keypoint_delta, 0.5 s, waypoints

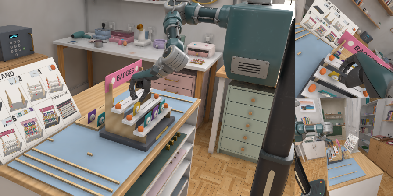R -17 436 991, -14 99 7, -85 -15 50, 12, tips 15 33 124, 24 60 126, 7 61 125, -10 41 64, -22 40 57. Base. Camera 624, 2 40 92, 100 -4 0

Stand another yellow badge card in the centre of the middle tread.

R448388569541497477532509481t500498500i500502500m500502500r500499502l501499503
